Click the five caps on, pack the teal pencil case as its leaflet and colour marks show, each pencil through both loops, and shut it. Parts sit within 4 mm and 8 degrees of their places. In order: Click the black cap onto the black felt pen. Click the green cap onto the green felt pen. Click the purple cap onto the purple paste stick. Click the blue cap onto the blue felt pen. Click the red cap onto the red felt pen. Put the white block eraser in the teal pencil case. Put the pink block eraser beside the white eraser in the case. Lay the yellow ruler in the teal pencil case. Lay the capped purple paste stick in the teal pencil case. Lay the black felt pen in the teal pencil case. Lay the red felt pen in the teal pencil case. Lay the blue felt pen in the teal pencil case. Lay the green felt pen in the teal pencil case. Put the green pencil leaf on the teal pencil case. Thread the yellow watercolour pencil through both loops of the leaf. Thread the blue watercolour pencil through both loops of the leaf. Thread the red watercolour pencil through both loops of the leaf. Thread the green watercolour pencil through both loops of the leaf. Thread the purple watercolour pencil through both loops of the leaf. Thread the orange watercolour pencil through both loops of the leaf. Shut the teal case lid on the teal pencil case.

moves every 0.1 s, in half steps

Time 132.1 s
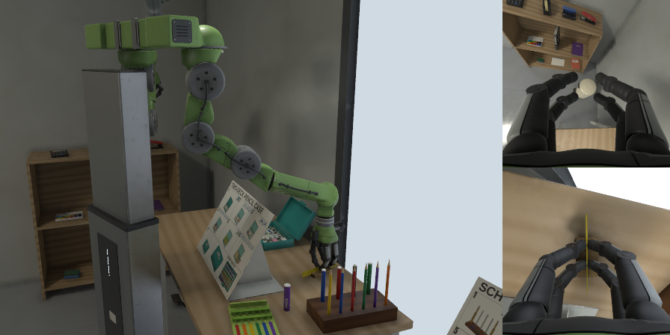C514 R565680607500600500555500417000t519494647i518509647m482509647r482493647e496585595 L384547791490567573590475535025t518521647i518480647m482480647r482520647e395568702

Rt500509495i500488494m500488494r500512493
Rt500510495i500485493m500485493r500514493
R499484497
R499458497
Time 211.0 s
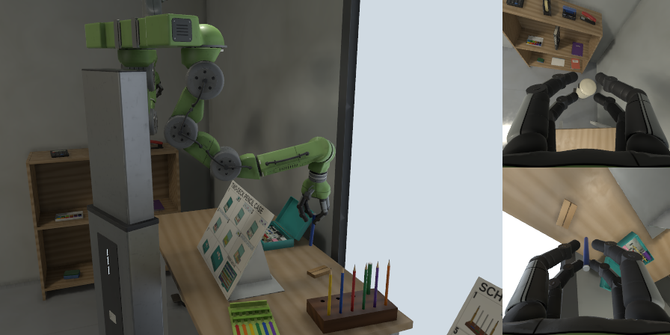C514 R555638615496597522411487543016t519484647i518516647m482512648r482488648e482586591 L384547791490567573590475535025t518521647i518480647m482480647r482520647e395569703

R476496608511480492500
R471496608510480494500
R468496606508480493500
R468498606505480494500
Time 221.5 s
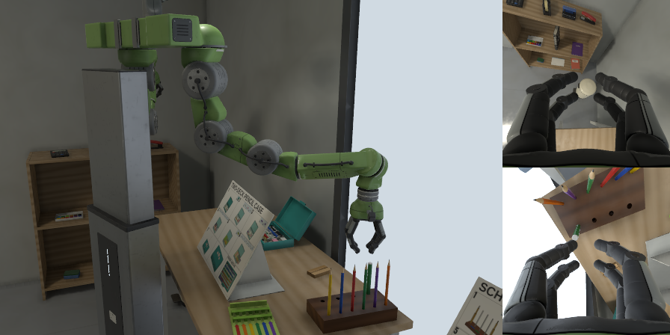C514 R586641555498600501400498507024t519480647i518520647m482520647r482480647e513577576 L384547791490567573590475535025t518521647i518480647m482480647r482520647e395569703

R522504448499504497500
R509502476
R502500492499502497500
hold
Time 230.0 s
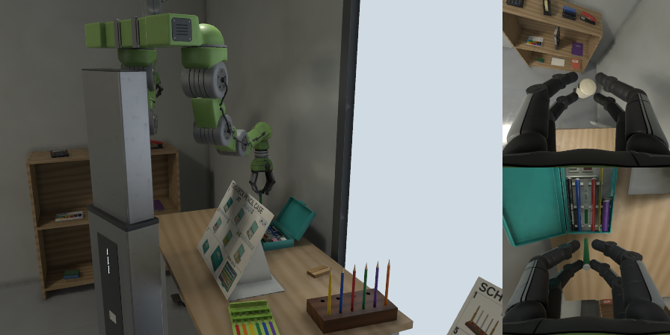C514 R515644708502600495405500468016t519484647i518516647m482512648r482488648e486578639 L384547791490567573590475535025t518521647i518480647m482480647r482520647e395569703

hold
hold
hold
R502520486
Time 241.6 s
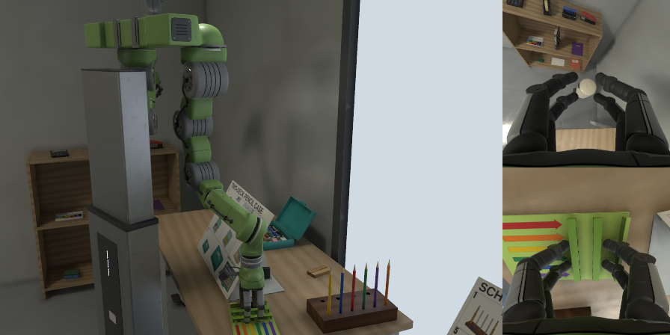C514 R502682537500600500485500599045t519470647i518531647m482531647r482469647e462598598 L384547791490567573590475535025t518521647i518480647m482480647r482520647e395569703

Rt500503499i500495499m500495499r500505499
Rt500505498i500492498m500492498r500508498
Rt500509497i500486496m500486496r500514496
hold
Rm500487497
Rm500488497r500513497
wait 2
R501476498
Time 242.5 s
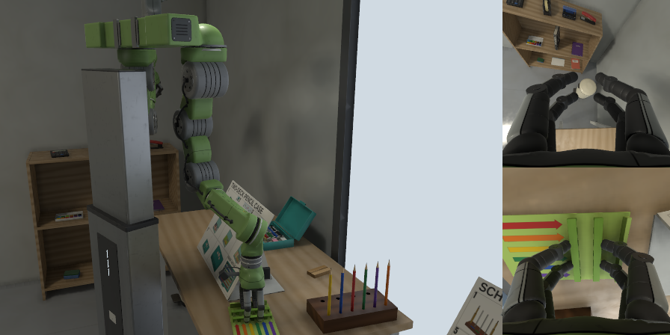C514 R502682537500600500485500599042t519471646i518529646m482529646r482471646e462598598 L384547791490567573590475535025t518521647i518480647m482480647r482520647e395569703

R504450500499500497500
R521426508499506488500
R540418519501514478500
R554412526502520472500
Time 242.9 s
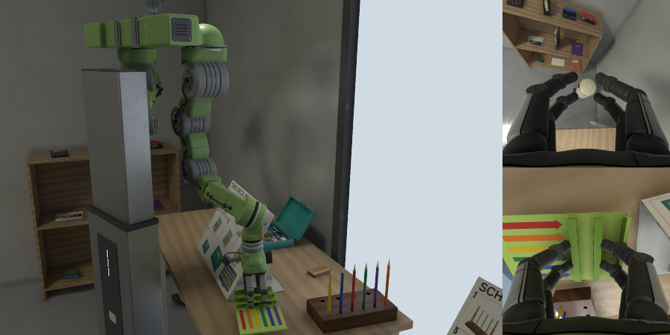C514 R506669538508600499489502599042t519471646i518529646m482529646r482471646e459595602 L384547791490567573590475535025t518521647i518480647m482480647r482520647e395569703

R562412527501522470500
R566414529501524470500
R569416528503524470500
R572418530505524471500
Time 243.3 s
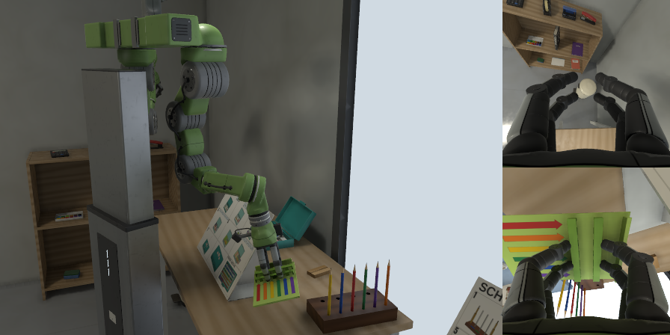C514 R520651545527596496506502600042t519471646i518529646m482529646r482471646e454593606 L384547791490567573590475535025t518521647i518480647m482480647r482520647e395569703

R576420531506524474500
R576426536507522475500
R579428539508522477500
R582436545511520481500
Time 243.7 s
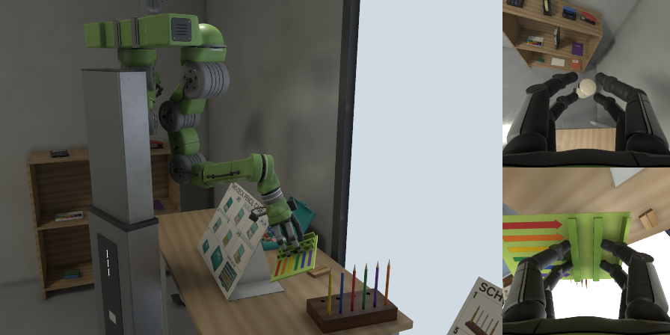C514 R535636552542591494522496597042t519471646i518529646m482529646r482471646e451592603 L384547791490567573590475535025t518521647i518480647m482480647r482520647e395569703

R584446553515518487500
R579464568519514493500
R573480581518508500500
R556502593519500507500
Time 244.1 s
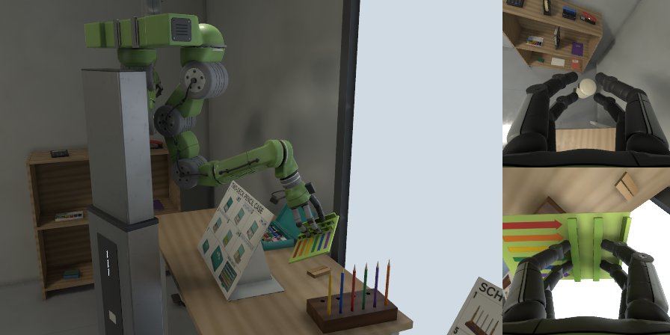C514 R552628566546589499532485594042t519471646i518529646m482529646r482471646e455593595 L384547791490567573590475535025t518521647i518480647m482480647r482520647e395569703

R536516601516494512500
R519528606513488515500
R507534607510484516500
R496536607508482517500
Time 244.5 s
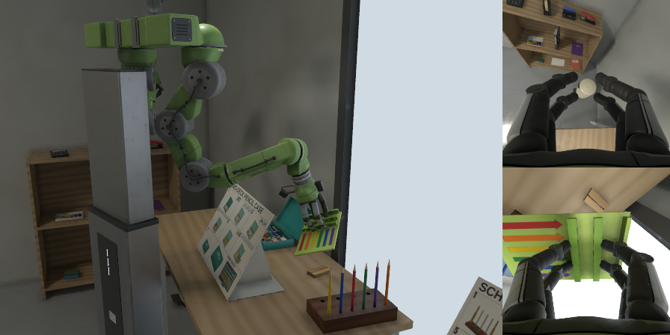C514 R557632588537593510527479594042t519471646i518529646m482529646r482471646e460594591 L384547791490567573590475535025t518521647i518480647m482480647r482520647e395569703

R488538605506482516500
R483538607504482515500
R479536605502480514500
R477534606500480513500
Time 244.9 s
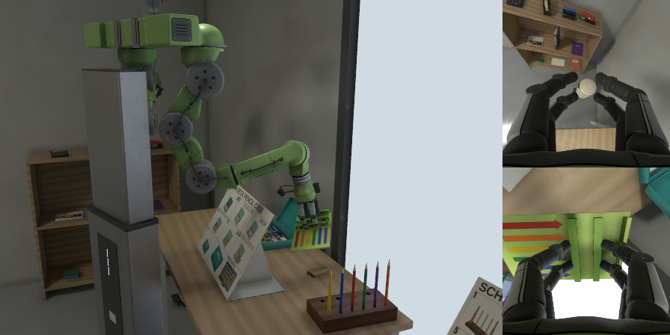C514 R553640610525596515518480596042t519471646i518529646m482529646r482471646e463595589 L384547791490567573590475535025t518521647i518480647m482480647r482520647e395569703

R474534607499480513500
R472532606497478512500
R470528605497478512500
R468528606497480512500
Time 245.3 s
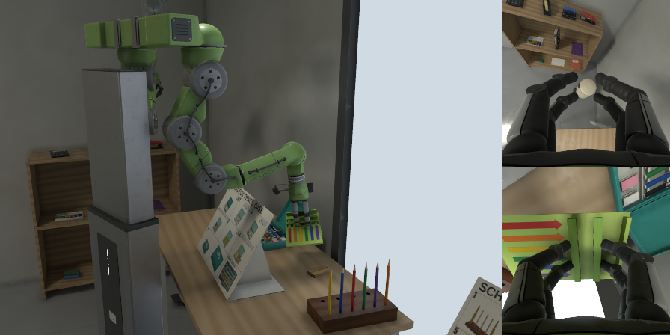C514 R548646632515598515506484599042t519471646i518529646m482529646r482471646e469596591 L384547791490567573590475535025t518521647i518480647m482480647r482520647e395569703

R468528606496480509500
R468526606494480508500
R466524605494480508500
R465520607495480506500
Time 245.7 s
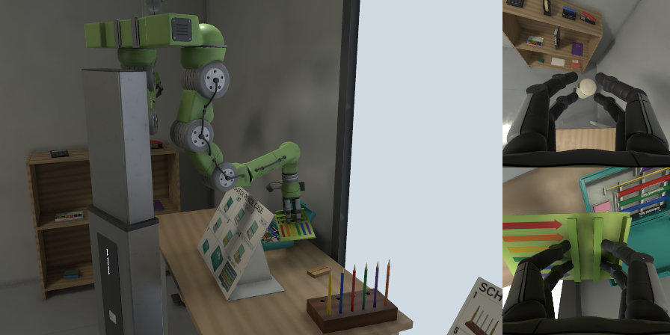C514 R541652654507599511493489599042t519471646i518529646m482529646r482471646e477596598 L384547791490567573590475535025t518521647i518480647m482480647r482520647e395569703

R465520607493478506500
R464520609493478506500
R463518606491480505500
R465516603491482505500
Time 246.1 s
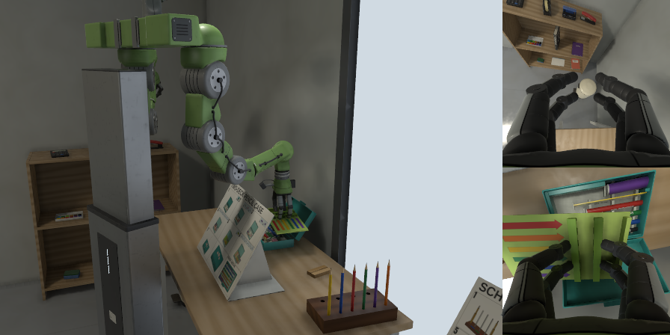C514 R533656676502600505480495598042t519471646i518529646m482529646r482471646e484594612 L384547791490567573590475535025t518521647i518480647m482480647r482520647e395569703

R467514597492482503500
R473510576494486504500
R481506551496490503500
R491502524499494502500
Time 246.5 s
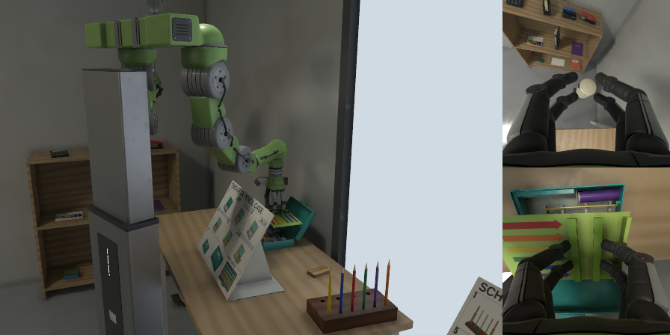C514 R527659692500600500470500595042t519471646i518529646m482529646r482471646e488589626 L384547792490567573590475535025t518521647i518480647m482480647r482520647e395569703

hold
hold
Re501488498
hold
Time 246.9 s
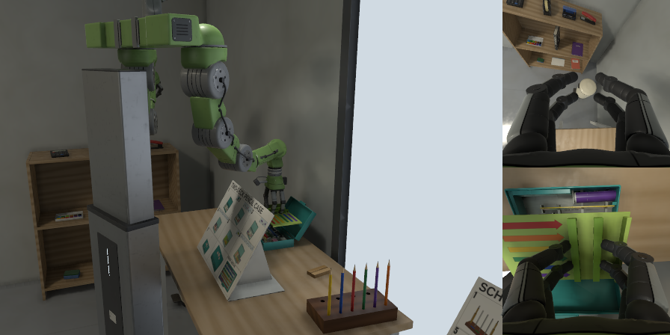C514 R527659694500600500469500595042t519471646i518529646m482529646r482471646e489588627 L384547791490567573590475535025t518521647i518480647m482480647r482520647e395569703

hold
hold
hold
hold
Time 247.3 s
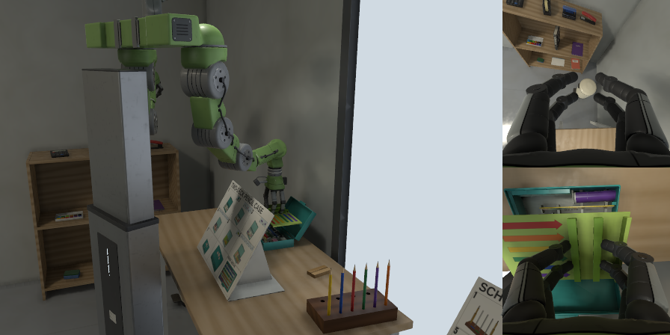C514 R527659694500600500469500595042t519471646i518529646m482529646r482471646e489588627 L384547791490567573590475535025t518521647i518480647m482480647r482520647e395569703

hold
hold
hold
R500496496
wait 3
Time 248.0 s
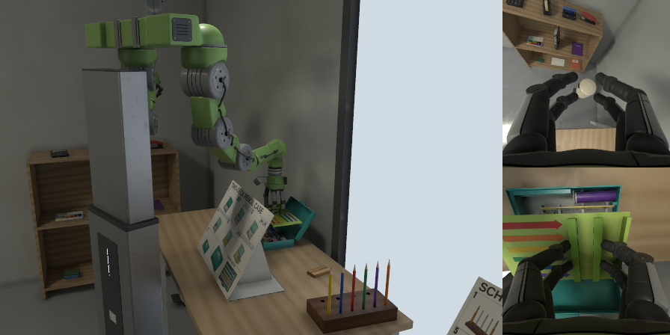C514 R527659693500600500469500595042t519471646i518529646m482529646r482471646e489588627 L384547791490567573590475535025t518521647i518480647m482480647r482520647e395569703

R487514494
R473530492501500503500
R464540487
R465538490503500504500
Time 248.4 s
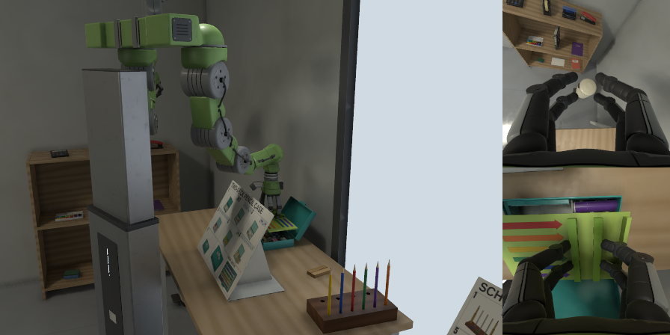C514 R522665692498600500469499595042t519471646i518529646m482529646r482471646e487590625 L384547791490567573590475535025t518521647i518480647m482480647r482520647e395569703

R468538489
R476534491501500503500
R486528493
R495522496
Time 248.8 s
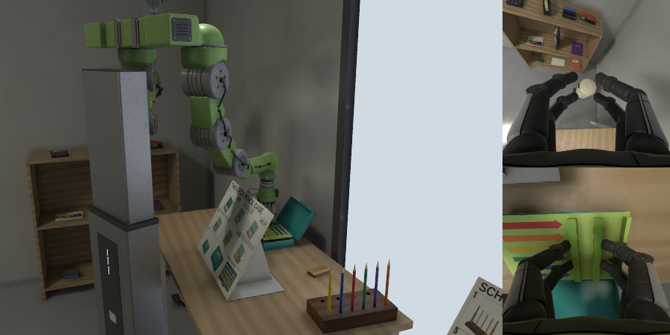C514 R518672691497600501469498595042t519471646i518529646m482529646r482471646e485592623 L384547791490567573590475535025t518521647i518480647m482480647r482520647e395569703

R502512496
R504506495
R505502494
R505500494
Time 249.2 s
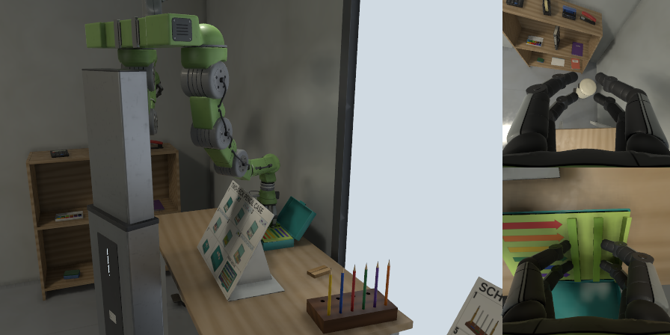C514 R518673691497600501469498595042t519471646i518529646m482529646r482471646e485592624 L384547791490567573590475535025t518521647i518480647m482480647r482520647e395569703

R504500495501500498500
R503502495500500496500
R500504496
R500504496500500496500
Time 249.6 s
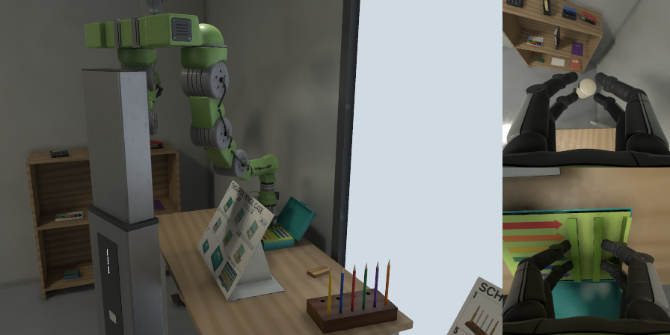C514 R519674690498600501469499595042t519471646i518529646m482529646r482471646e485593623 L383547791490567573590475535025t518521647i518480647m482480647r482520647e395569703

R499502497
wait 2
Rt500507498i500491498m500491498r500510498
Rt500502499i500497499m500497499r500503499
Rt500499500i500501500m500501500r500499500
Rt500499500i500501500m500501500
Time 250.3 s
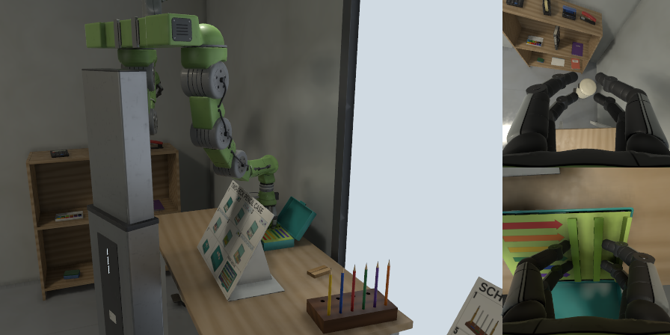C514 R519674690500600501469499595045t519470646i518531646m482531646r482470646e484593623 L384547791490567573590475535025t518521647i518480647m482480647r482520647e395569703

Rt500498500i500501500m500501500r500498500
Rt500497500i500502500m500502500r500497500
R501500498i500502500m500502500
hold
hold
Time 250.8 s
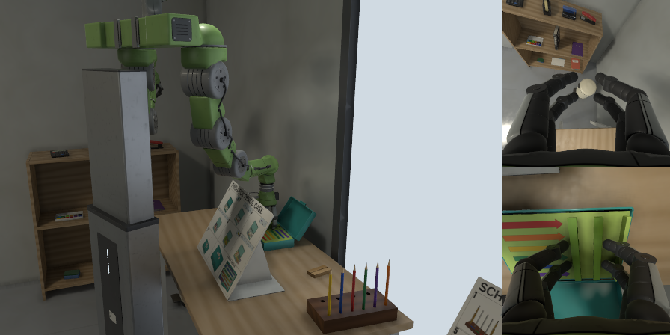C514 R519674690500600501469499595050t519467646i518533646m482533646r482467646e484593623 L384547791490567573590475535025t518521647i518480647m482480647r482520647e395569703

Ri500501500r500499500
hold
Rm500501500
hold
Rt500499500
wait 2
R500474496t500505500i500495500m500495500r500505500
R505450494499500497500t500511500i500489500m500489500r500511500
R528438478496500489500t500511500i500488500m500489500r500511500
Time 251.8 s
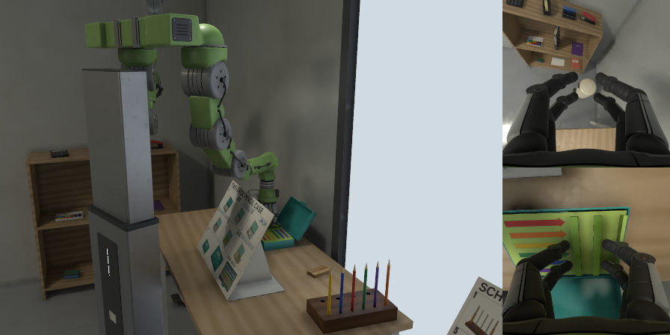C514 R519670690500600501469499595042t519471646i518529646m482530646r482471646e484593622 L384547791490567573590475535025t518521647i518480647m482480647r482520647e395569703

R552444456493498481500t500511500i500488500m500488500r500511500
R568450439491498476500t500502499i500496499m500496499r500504499
R577454430490496473500t500506499i500492498m500491498r500509498
R579456427489496473500t500503500i500498500m500497500r500503500
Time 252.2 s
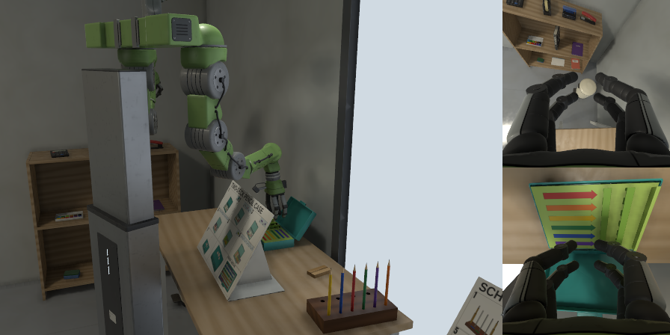C514 R532659680515599497468508594023t519480646i518519646m482519645r482481645e483593616 L384547791490567573590475535025t518521647i518480647m482480647r482520647e395569703

R578458424487496472500t500502500i500497500m500497500r500503500
R572458421485496471500t500499501i500501501m500501501r500499501
R570458418482494472500t500501500i500498500m500498500r500502500
R567458414480494473500t500505499i500493498m500493498r500507498
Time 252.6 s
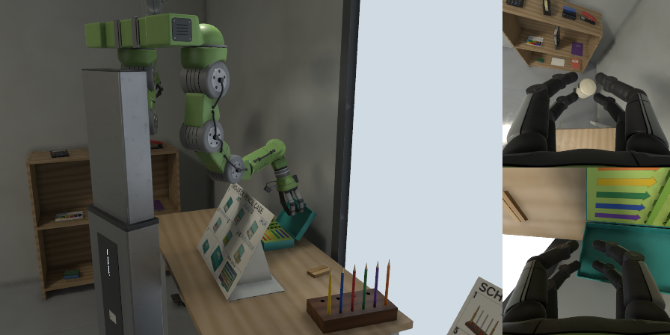C514 R548651664534593489468523592019t519482646i518517646m482517646r482483646e481594609 L384547791490567573590475535025t518521647i518480647m482480647r482520647e395569703

R565458413479494475500t500501500i500499500m500499500r500501500
R562458410478494476500t500499501i500503501m500503501r500497501
R560458409477494478500
R557458407475492477500
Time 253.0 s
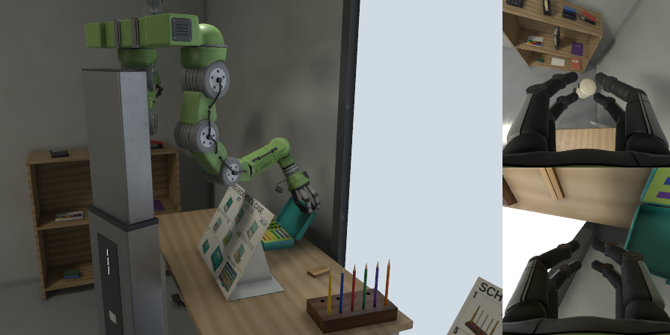C514 R561642646549584478469541586018t519483646i518517646m482517646r482483646e479594603 L384547791490567573590475535025t518521647i518480647m482480647r482520647e395569703

R555458407474492479500
R552458403474492481500
R549458401472494480500
R544458401471492482500
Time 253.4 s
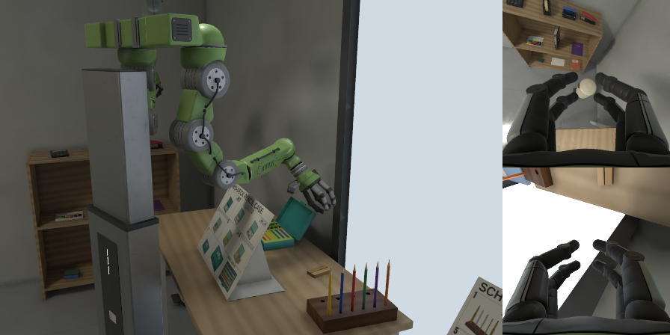C514 R572633627561572468471559575019t519483647i518518646m482518646r482482646e475595597 L384547791490567573590475535025t518521647i518480647m482480647r482520647e395569703

R542458401470492484500
R541458398467492485500
R538458396465492486500
R532460395464492487500
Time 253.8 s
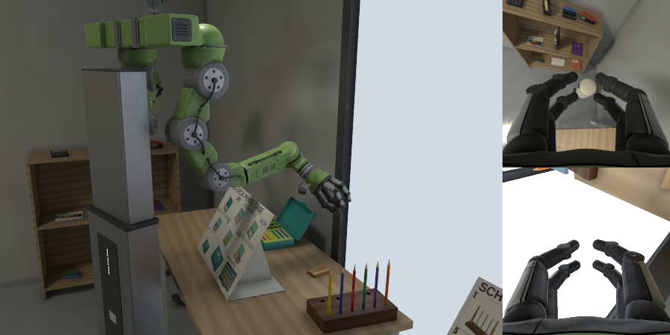C514 R581624607570558458473576559019t519483647i518518646m482518646r482482646e472595593 L384547791490567573590475535025t518521647i518480647m482480647r482520647e395569703

R530460395464492487500
R526460393463492489500
R522460393461492493500
R516464395461492495500
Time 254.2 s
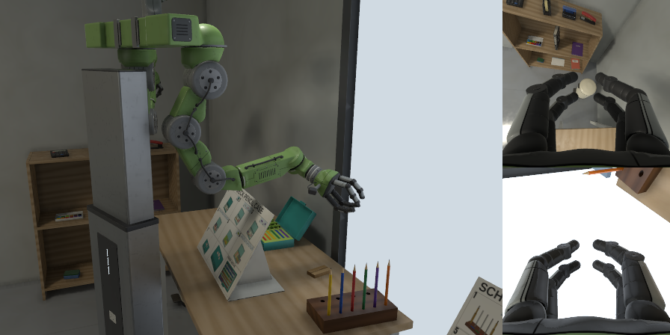C514 R586616586576541450476590537019t519483647i518518646m482518646r482482646e467596590 L384547791490567573590475535025t518521647i518480647m482480647r482520647e395569703

R515466399460492496500
R510468403459494498500
R507470406458494500500
R501474410459494503500
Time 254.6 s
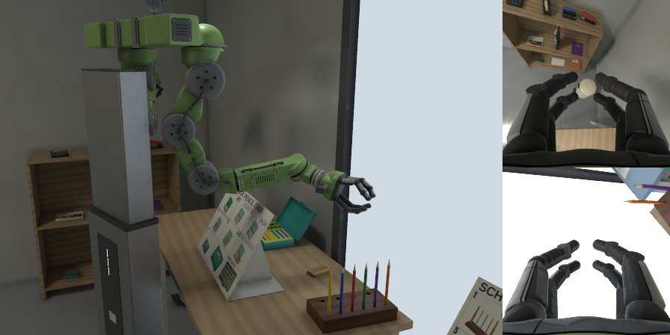C514 R589609566579526444475596509019t519483647i518518646m482518646r482482646e464596589 L384547791490567573590475535025t518521647i518480647m482480647r482520647e395569703

R496480414460492505500
R494482418460492505500
R492486423461494508500
R489490429462494511500
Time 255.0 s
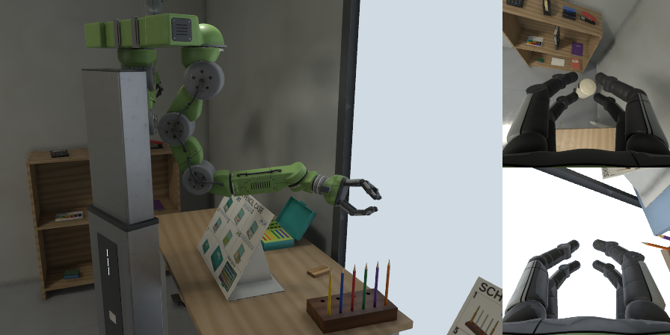C514 R588605550581514443471594481019t519483647i518518646m482518646r482482646e461596590 L384547791490567573590475535025t518521647i518480647m482480647r482520647e395569703

R485494433463494513500
R482498439463494513500
R480500444464492516500
R478506448466492517500
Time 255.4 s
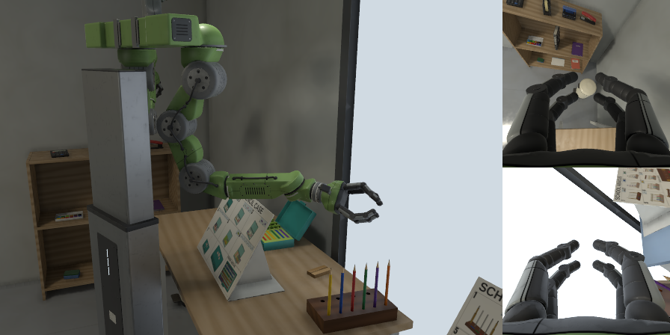C514 R586604538583507445463582456019t519483647i518518646m482518646r482482646e459595592 L384547791490567573590475535025t518521647i518480647m482480647r482520647e395569703

R474508452467492518500
R471516458468492520500
R470518461467490522500
R469522468469488523500
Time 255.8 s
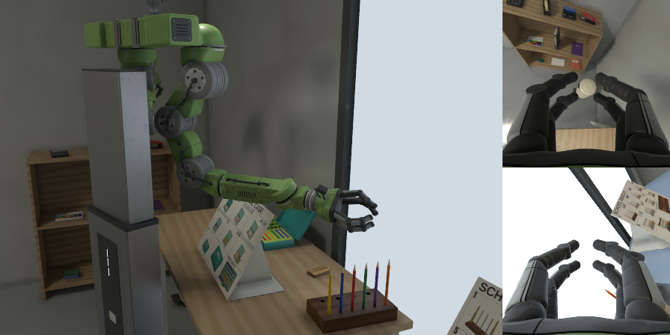C514 R580607529585507448457564436019t519483647i518518646m482518646r482482646e458592594 L384547791490567573590475535025t518521647i518480647m482480647r482520647e395569703

R465526470471488524500
R463530476473488525500e499470511
R461534479475486526500
R459538483476484527500
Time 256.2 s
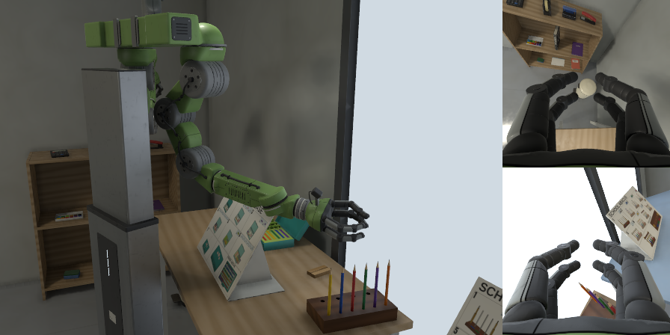C514 R573612525588512455454541421019t519483647i518518646m482518646r482482646e458585597 L384547791490567573590475535025t518521647i518480647m482480647r482520647e395569703

R458540487476484526500
R455542492478482527500
R452544495480482528500
R450544498483480527500
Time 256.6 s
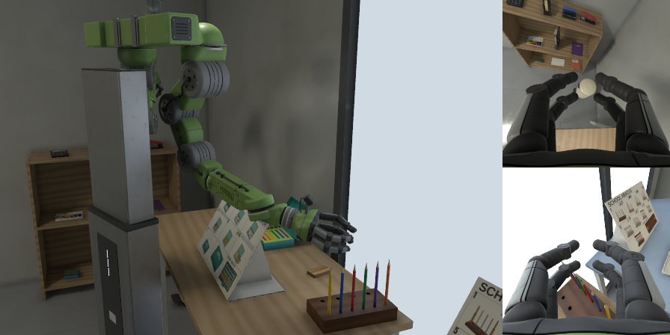C514 R564621523590523463459519411019t519483647i518518646m482518646r482482646e458582600 L384547791490567573590475535025t518521647i518480647m482480647r482520647e395569703

R447548504483478527500
R449550505483478527500
R454552505486480524500
R471554502493486514500
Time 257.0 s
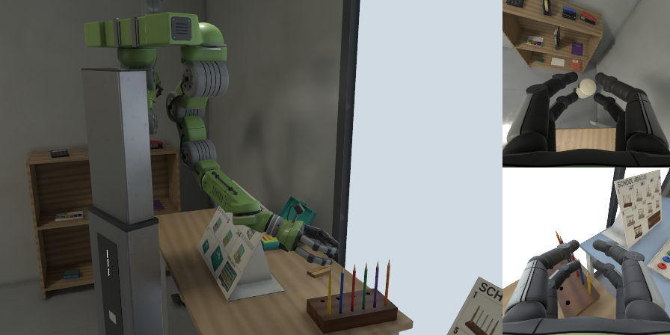C514 R554632525590535473471502404019t519483647i518518646m482518646r482482646e459581602 L384547791490567573590475535025t518521647i518480647m482480647r482520647e395569703

R487550500
R498532499501500503500
R501512498
hold
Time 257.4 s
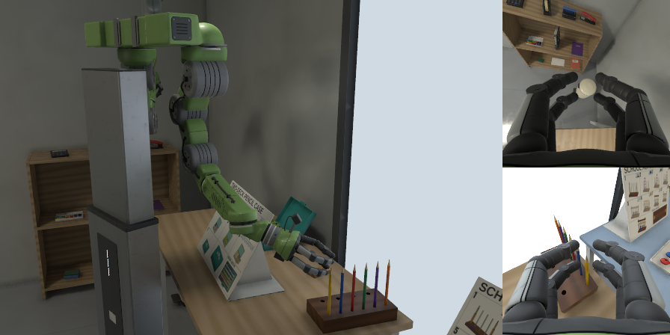C514 R552639525589538475473500404019t519483647i518518646m482518646r482482646e460584601 L384547791490567573590475535025t518521647i518480647m482480647r482520647e395569703

hold
hold
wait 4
R498502499
hold
